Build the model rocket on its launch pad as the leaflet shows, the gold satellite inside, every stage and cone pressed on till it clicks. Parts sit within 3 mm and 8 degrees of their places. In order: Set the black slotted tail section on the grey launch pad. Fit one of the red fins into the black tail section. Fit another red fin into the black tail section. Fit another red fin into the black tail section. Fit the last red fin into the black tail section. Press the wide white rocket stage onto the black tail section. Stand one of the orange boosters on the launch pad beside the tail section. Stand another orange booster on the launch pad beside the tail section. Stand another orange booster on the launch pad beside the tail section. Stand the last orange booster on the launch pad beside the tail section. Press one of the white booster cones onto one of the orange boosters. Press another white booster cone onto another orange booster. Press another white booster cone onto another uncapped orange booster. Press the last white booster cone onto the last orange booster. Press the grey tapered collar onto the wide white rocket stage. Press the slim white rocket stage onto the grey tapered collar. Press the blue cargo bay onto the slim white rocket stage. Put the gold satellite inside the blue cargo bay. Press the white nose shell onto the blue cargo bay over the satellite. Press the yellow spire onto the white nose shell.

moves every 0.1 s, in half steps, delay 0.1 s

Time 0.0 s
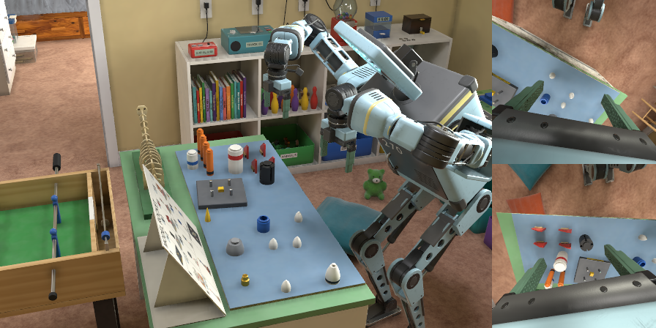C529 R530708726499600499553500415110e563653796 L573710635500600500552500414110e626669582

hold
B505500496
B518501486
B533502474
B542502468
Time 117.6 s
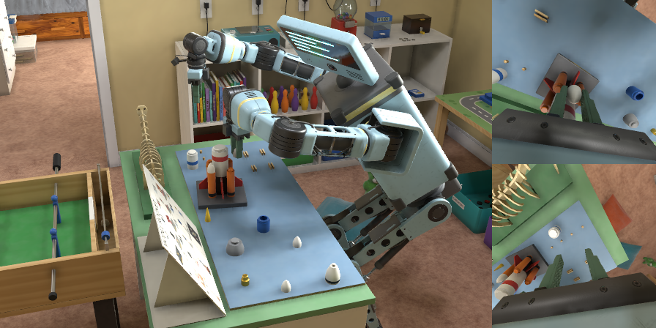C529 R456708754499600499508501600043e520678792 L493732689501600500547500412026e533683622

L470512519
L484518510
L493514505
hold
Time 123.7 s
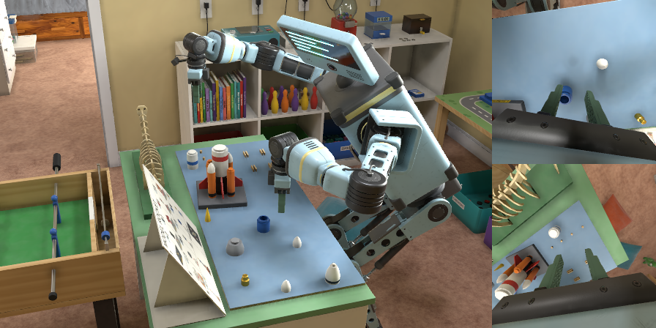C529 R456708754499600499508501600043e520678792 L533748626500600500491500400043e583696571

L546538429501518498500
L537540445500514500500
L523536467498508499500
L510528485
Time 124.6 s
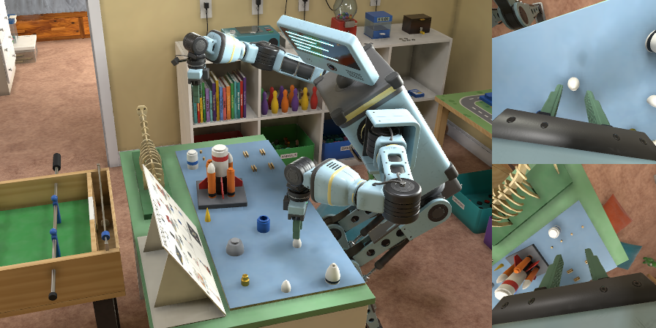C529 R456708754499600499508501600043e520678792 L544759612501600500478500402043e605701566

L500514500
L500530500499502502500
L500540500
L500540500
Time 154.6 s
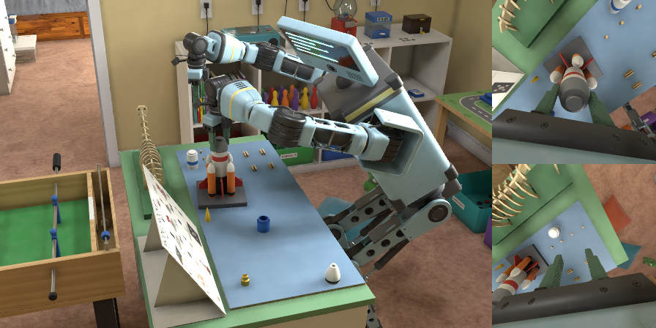C529 R457708754499600499508501600043e520678792 L481722684500600501565499576054e533677628

L500530497
L498536499
L498536499
hold
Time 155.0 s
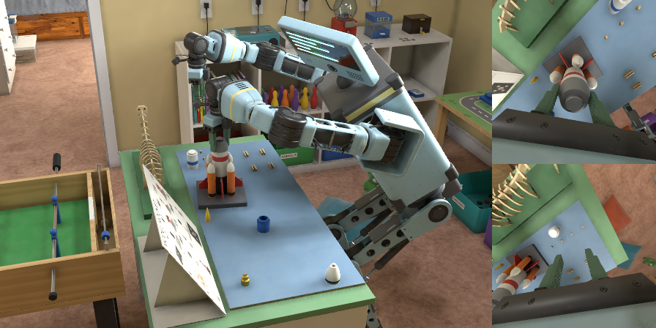C529 R457708754499600499508501600043e520678792 L481723684499600502565499576054e533678628

hold
L498522499
L498508499
L498498499
L500490500
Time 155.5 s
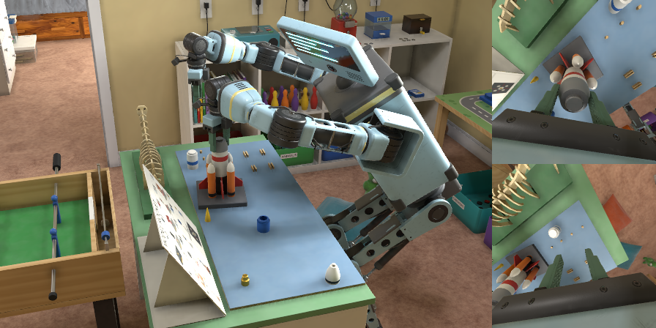C529 R456708754499600499509501600043e520678792 L481723684500600501565499576054e533678628

L500488500
hold
hold
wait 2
L502504501
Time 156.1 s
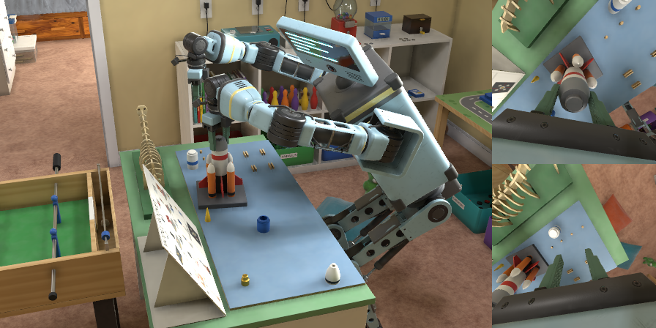C529 R456708754499600499508501600043e520678792 L480721684500600501565499576054e533677629

L502510501500500500521
hold
hold
L501500498
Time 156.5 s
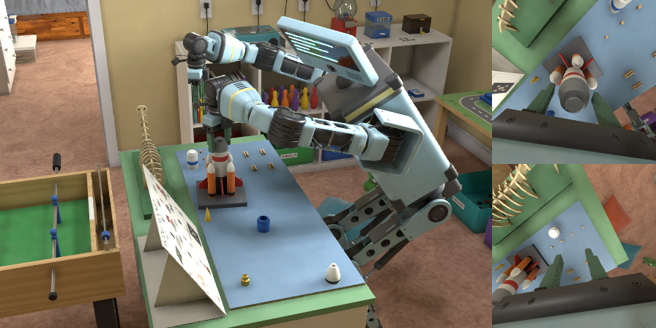C529 R456708754499600499508501600043e520678792 L481723684500600501565499576075e533678628

hold
hold
hold
L500476500
L500450500
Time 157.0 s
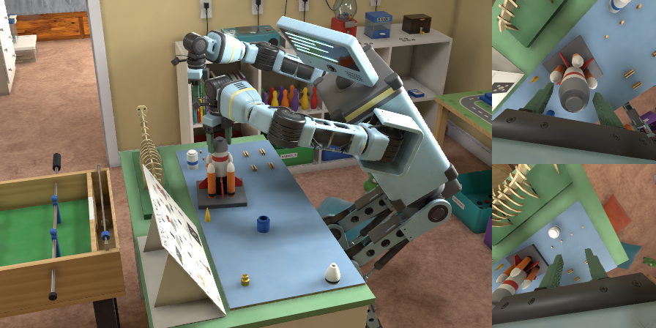C529 R456708754499600499508501600043e520678792 L481722684500600501565499576075e533678628

L499440502
L504446495
L530468465
L556490432e534486413
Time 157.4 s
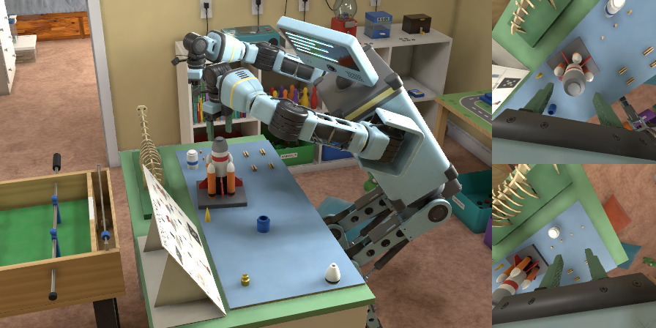C529 R456708754499600499508501600043e520678792 L482710683500600501565499576075e534673630

L569508417
L572518417
L572524417
L572526417
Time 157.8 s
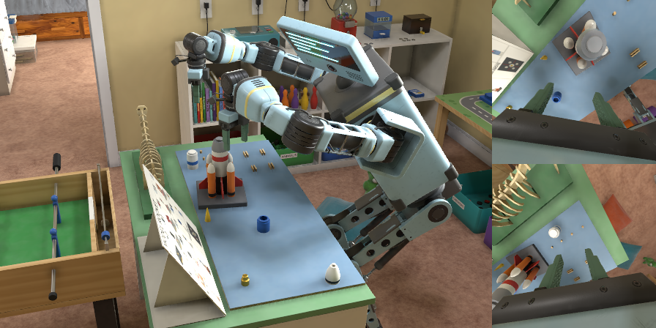C529 R456708754499600499508501600043e520678792 L497712665499600501565499576075e543672609

L574526418
L574524418
L572524417e577522424
L571526419
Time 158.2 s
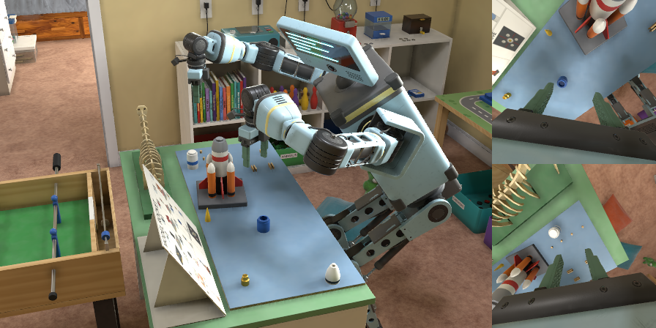C529 R456708754499600499508501600043e520678792 L513718648499600501565499576075e557678590

L564522426
L556520435
L541514453498502499500
L525508471
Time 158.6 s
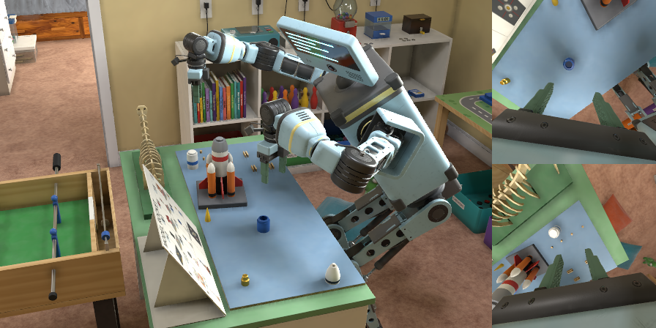C529 R456708754499600499508501600043e520678792 L527723633500600501565499576075e574684576

L512504486
hold
hold
hold
R500494500 L499494502
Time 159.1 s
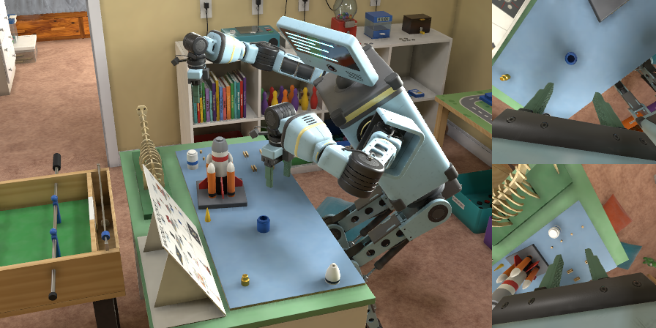C529 R456708754499600499508501600043e520678792 L529723630500600501566500575075e579685574

R501482498e495508493 L500482500e492510501
R501464498e493506486 L502466501e486512501
R500454500e497488482 L500456500e486500504
R502448501e500468482 L499448502e486490507
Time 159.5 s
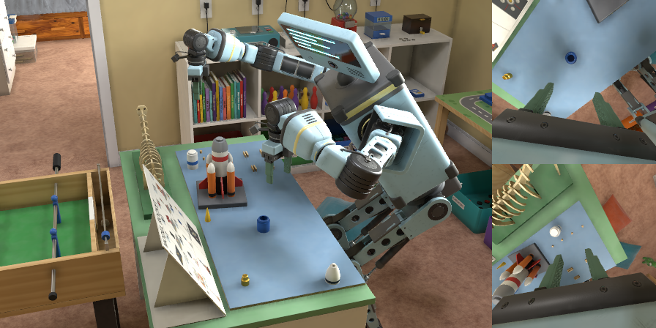C529 R457703754499600499508501600043e519678790 L529719630500600501566500575075e577687574

R500444500e504454483 L499444502e485488508
R500446500e506450484 L502446501500500500500e486488509
R500454500e506454487 L500452500e489488509
R500464500e505460491 L500464500e493486508
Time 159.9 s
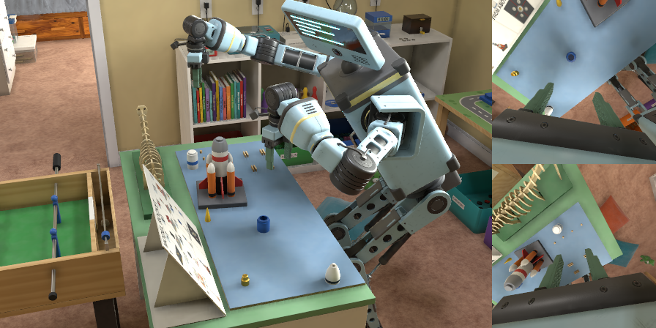C529 R457691754499600499509501600043e520669786 L529707630500600500566500575075e574684576

R498478499e504470495 L499478502e499482504
R497496500 L500492500501500498500
hold
L500502500
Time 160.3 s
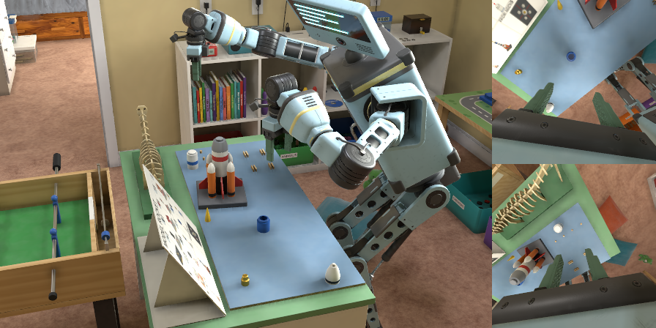C529 R456686754499600499509501600043e520663785 L529701630500600501566499575075e573681577

hold
L500498500
B500500502
B500500513
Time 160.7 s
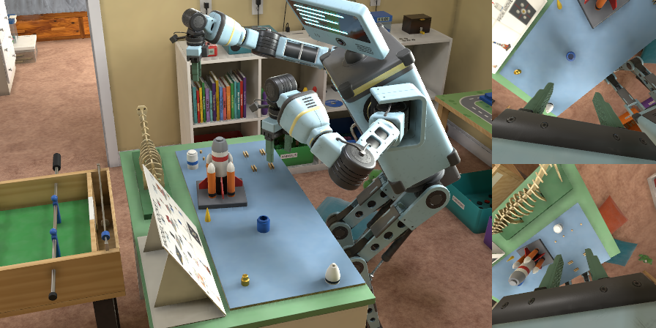C529 R456686754499600499509501600043e520663785 L529701630500600501566499575075e573681577

B501500530
B502501545
B503501552
B502501548
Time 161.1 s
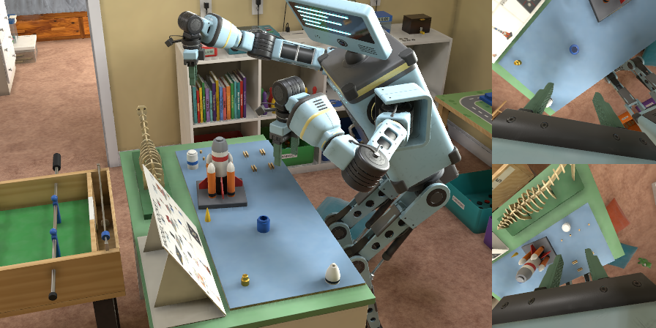C529 R453686740499600499501501600043e515663776 L536701622500600501559499580075e584681573

B501500534
B501500514
hold
R498500501
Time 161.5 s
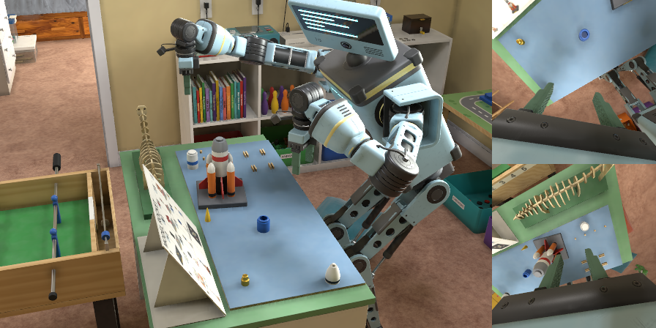C529 R451686721499600499490501599043e508663763 L545701613500600501551499586075e598681569

hold
hold
hold
R498502501500502500500
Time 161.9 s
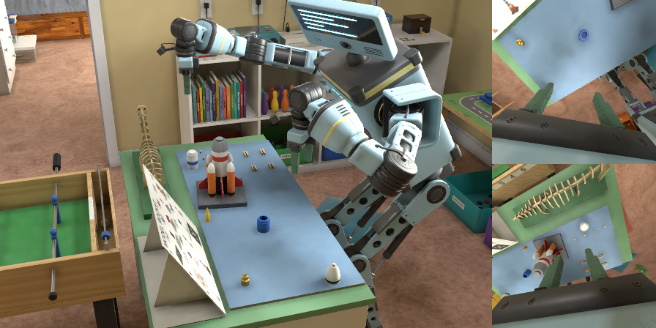C529 R451686722499600499490501600043e508663764 L545701613500600501551499586075e598681569

R498502501500504500500
R498504501500508500500
R498506501500514500500
R496510501501518502500
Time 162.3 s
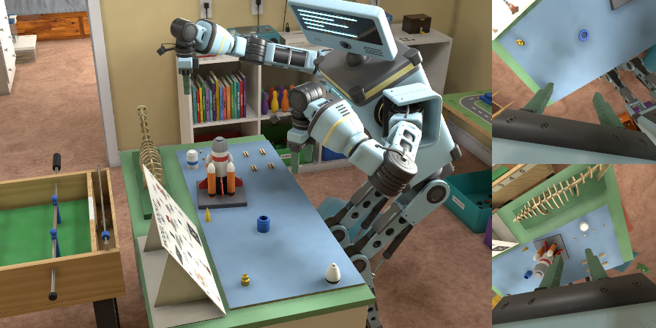C529 R451687722499600499494501600043e508663764 L545701613500600501551499586075e598681569

R496512501501522502500
R497514502498526501500e497502512
R495516504498530501500
R494518505500536503500
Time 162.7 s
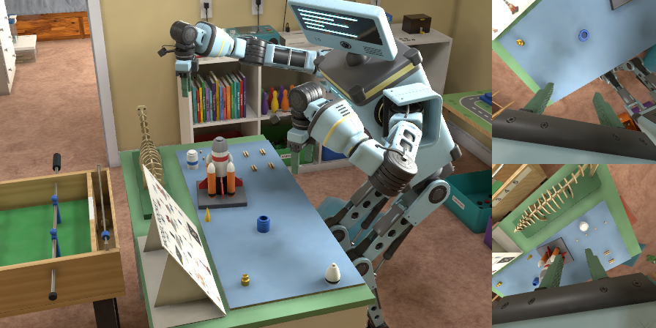C529 R450689722499600499510501599043e508665765 L545701613500600501551499586075e598681569

R494524502501540502500
R494522502500542503500
R494524502498544501500e498506514
R494526505498546501500e498502514
